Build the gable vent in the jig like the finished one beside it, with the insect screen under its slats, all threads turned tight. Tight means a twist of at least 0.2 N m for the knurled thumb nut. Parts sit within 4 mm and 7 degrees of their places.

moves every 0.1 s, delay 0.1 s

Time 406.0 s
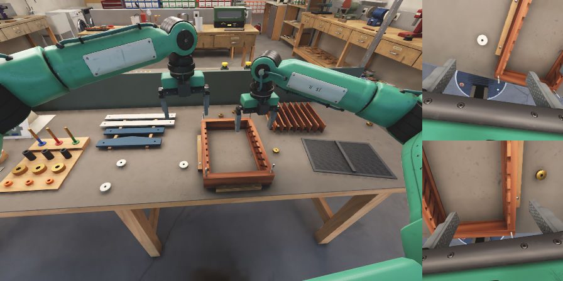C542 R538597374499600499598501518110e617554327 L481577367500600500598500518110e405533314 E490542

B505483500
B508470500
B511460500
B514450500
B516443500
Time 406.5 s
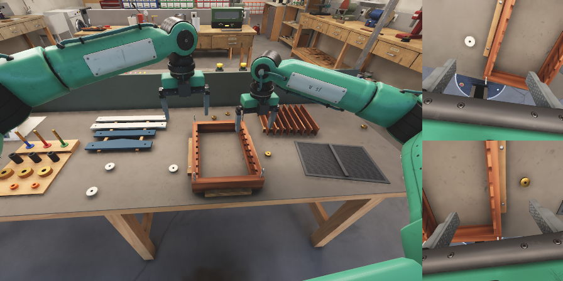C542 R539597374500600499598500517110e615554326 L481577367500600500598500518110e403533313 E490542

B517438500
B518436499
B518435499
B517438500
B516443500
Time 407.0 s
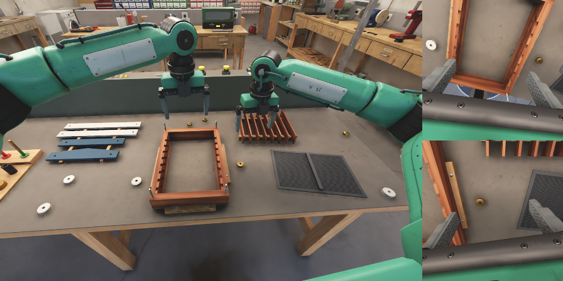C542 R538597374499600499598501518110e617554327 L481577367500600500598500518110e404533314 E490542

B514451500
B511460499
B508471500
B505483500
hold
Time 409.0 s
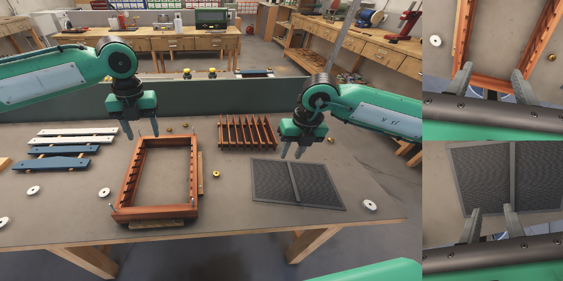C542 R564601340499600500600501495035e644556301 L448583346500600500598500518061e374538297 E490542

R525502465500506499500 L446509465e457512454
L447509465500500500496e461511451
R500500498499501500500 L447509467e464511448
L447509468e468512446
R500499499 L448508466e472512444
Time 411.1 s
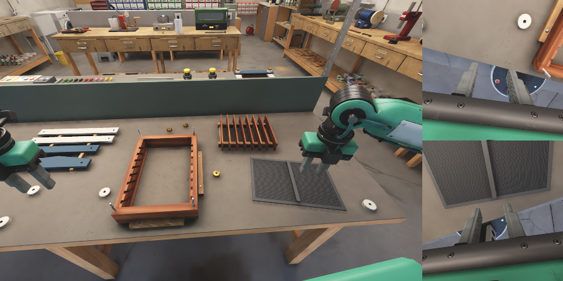C542 R572601329500600500599500487035e653557285 L394592311500600500598500518045e339551238 E490542

R501529501
R501545502500499500500
R501550502
R501546502500499500500
R501541500
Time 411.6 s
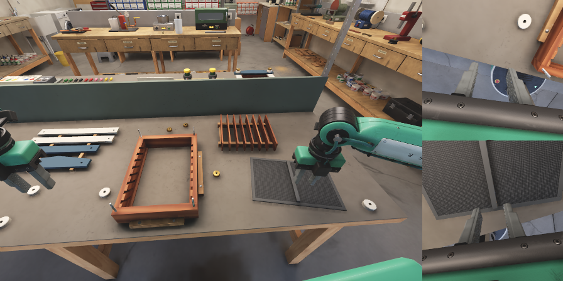C542 R573617330500600500599500488035e653560284 L394592311500600500598500518045e339551238 E490542

R500533499
R500522499
R500511500e499500503
R500504499e499499502
R500500499e500499501
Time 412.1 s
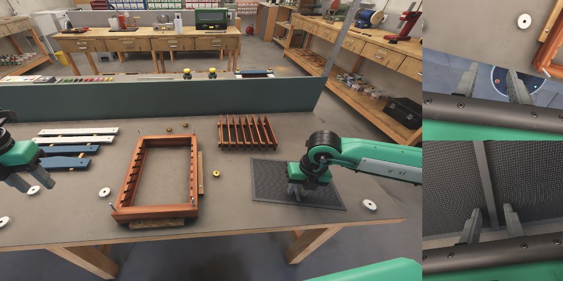C542 R573632330500600499599500489035e652563285 L394592311500600500598500518045e339551238 E490542

hold
hold
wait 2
L500499499
R500500500
hold
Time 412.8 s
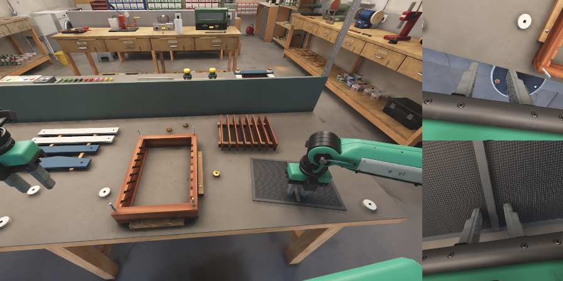C542 R573633330500600500599500489035e653563286 L394592311500600500598500518045e339551238 E490542

hold
hold
R501499500500500500465
hold
hold
hold
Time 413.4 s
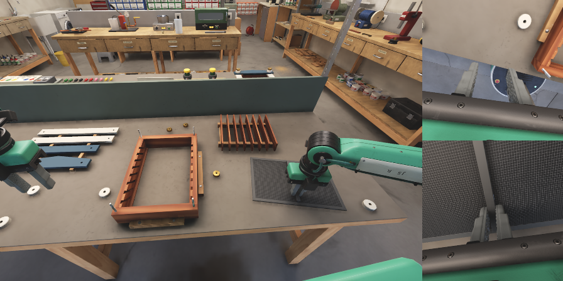C542 R573633331500600499599500489011e652563286 L394592311500600500598500518045e339551238 E490542

R500491499
R500473499
R494459499500502500500
R481455501500506500500
R464463504500511500500
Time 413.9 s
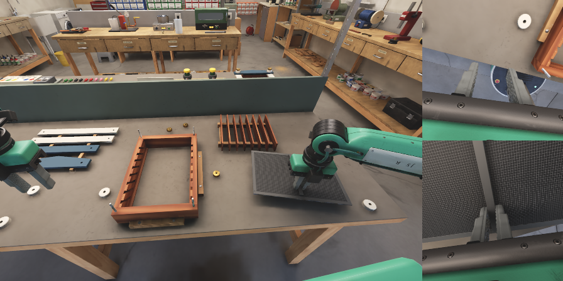C542 R571621331500600499599500486011e653561286 L394592311500600500598500518045e339551238 E490542

R447476508500517500500e468498556
R436487510500521500500e457497565
R432490510500523500500
R432490509501523501500
R433490509501522501500
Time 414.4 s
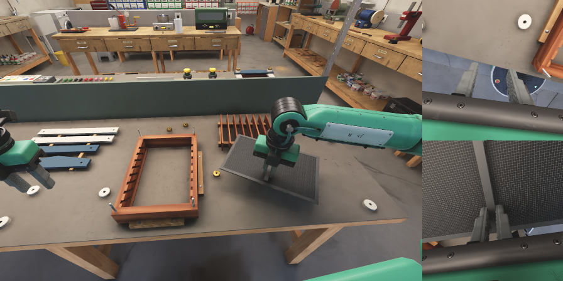C542 R542611335501600499589499454011e635559313 L394592311500600500598500518045e339551237 E490542

R433491509501522501500
R432491509501523501500e436495541
R433491509501523501500
R433490509501523501500
R434490510501523501500
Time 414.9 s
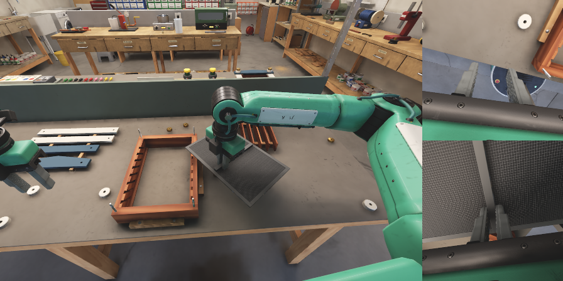C542 R507607341500600499563499422011e602558336 L394592311500600500598500518045e340551237 E490542

R434490510501523501500
R434491510501523501500
R434491510501523500500
R436491510501522500500
R438492510501522501500
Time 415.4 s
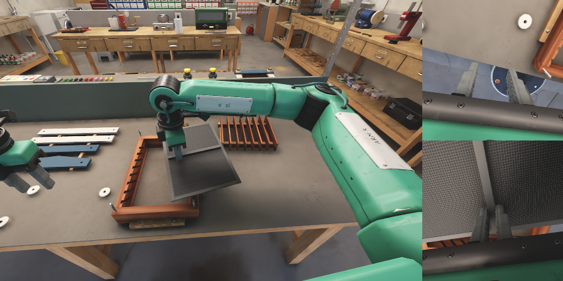C542 R472602346501600499526499403011e567555345 L394592311500600500598500518045e340551237 E490542

R444496509501518501500
R455502508
R470505506
R487504503
hold
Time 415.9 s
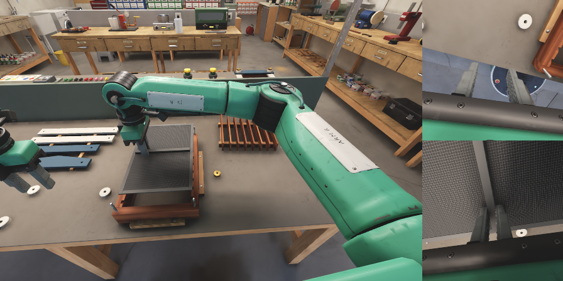C542 R448602350501600500507500400011e540553342 L395592311500600500598500519045e340551237 E490542

hold
hold
hold
hold
R502499500
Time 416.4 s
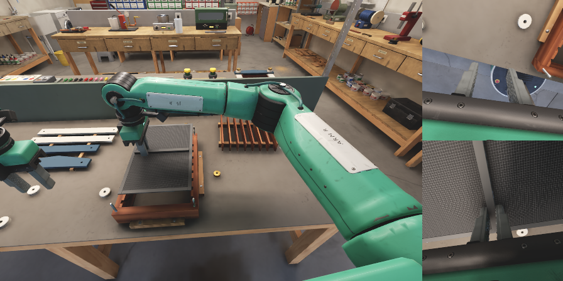C542 R447603350500600500507500400011e539554342 L394592311500600500598500518045e340551237 E490542

hold
hold
hold
R496508499500501501500
R491518498
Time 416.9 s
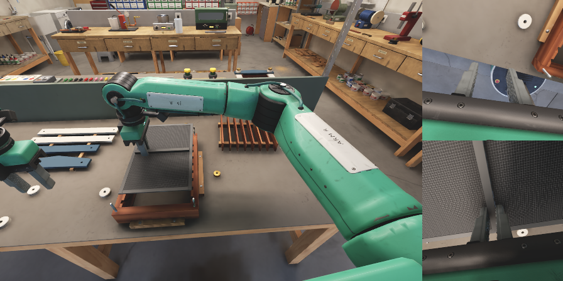C542 R447603350500600500507500400011e540554342 L394592311500600500598500518045e340551237 E490542

R492526498
R498527499
R501522500
R502512500
R502505499
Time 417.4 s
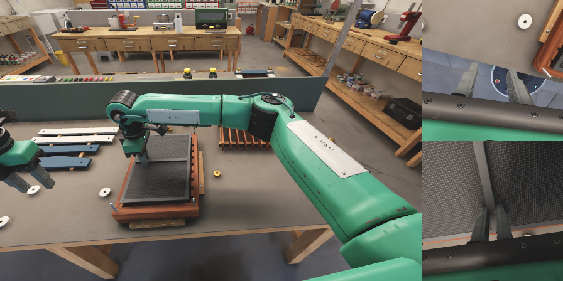C542 R445615350500600500506500400011e537560342 L394592311500600500598500518045e340551237 E490542

R501501499
R501499499
hold
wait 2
R502501499500499500500
R502504498
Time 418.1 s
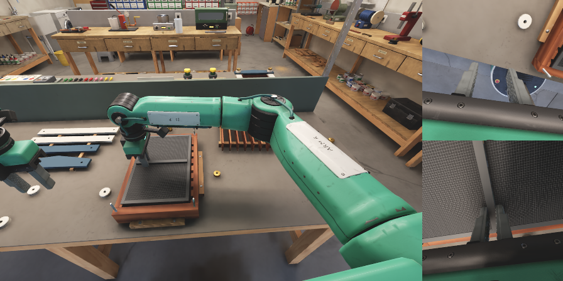C542 R445616350500600500506500400011e537561342 L394592311500600500598500518045e340551237 E490542

R502507498500499500500
R502507499
R502507499
R501507499
R501511499
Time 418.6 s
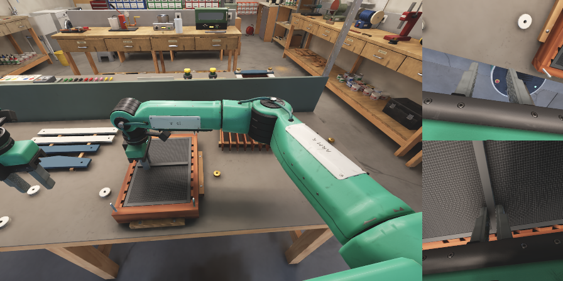C542 R445620350500600500507500400011e538563342 L394592311500600500598500518045e340551237 E490542

R501516499
R501519500
R501519500
R502516499
R501511499
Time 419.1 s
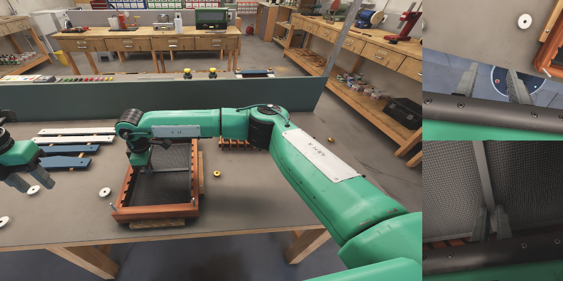C542 R445630350500600499507499400011e537568341 L394592311500600500598500518045e340551237 E490542

R501505499
hold
hold
hold
R501500499501500500517
hold
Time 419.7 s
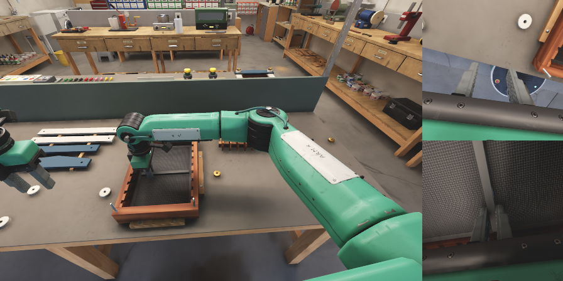C542 R445632350500600499507499400011e537569341 L394592311500600500598500518045e340551237 E490542

R501499499
hold
R501489499
R501471499
R502455500
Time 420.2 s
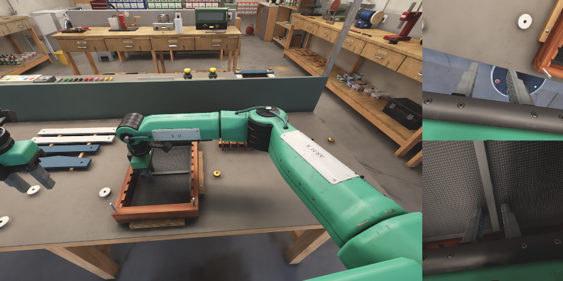C542 R445631350500600500507500400028e537569341 L394592311500600500598500518045e340551237 E490542

R505446501
R512449505500495500500
R523461511500485500500
R534475518499477500500
R542483522499473500500
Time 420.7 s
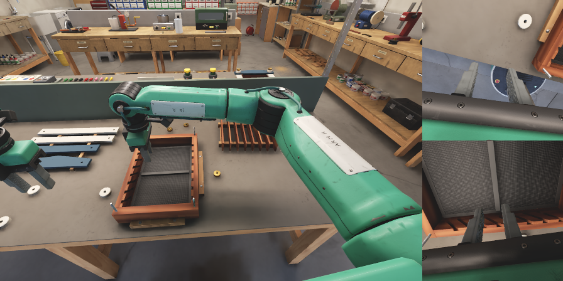C542 R450607352500600500517500401028e542556343 L394592311500600500598500518045e340551238 E490542

R546487524500471499500
R547489524500470499500
R547489525500470499500
R548489525500470500500
R547488525500470500500
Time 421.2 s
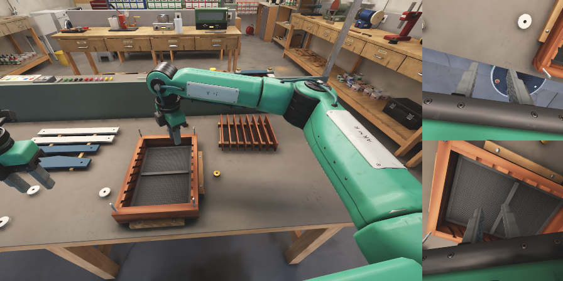C542 R475600366500600500568500426028e567553345 L394592311500600500598500518045e340551237 E490542

R548488525500470499500
R547489524500470499500
R547489524500470499500
R547488524500470499500
R547488525500470500500
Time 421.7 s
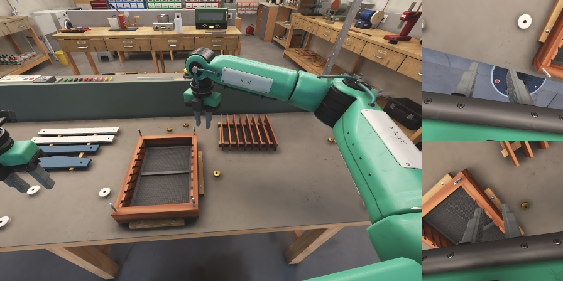C542 R496595378500600500594500467028e581551343 L394592311500600500598500518045e340551237 E490542

R537491519500476500500
R519495509500488499500
R504498501500496499500
hold
hold
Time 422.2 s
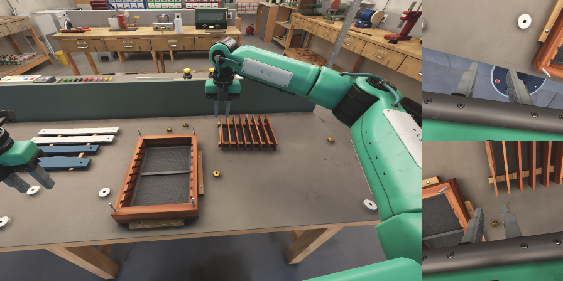C542 R510592386500600500600500499028e590550340 L394592311500600500598500518045e339551237 E490542

R504522505
R507543511
R508554513
R506549512500499500500
R504544507
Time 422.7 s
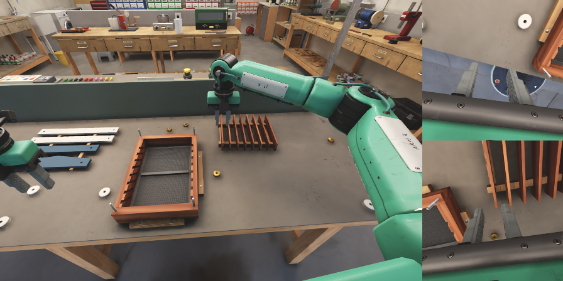C542 R512606390500600500600500499028e590557341 L394592311500600500598500518045e339551237 E490542

R502537503
R501526500
R501517499
R501507499
hold
